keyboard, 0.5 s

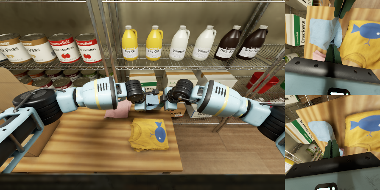R 112 483 421, -26 88 39, 0 41 -91, 3. L 12 486 418, 23 89 39, 0 40 -91, 2. Base. Head 0 44. Camera 1439, 0 69 72, 100 0 0

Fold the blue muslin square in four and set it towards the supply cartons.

R> a2 f5 x3 L> a1 f4 x2
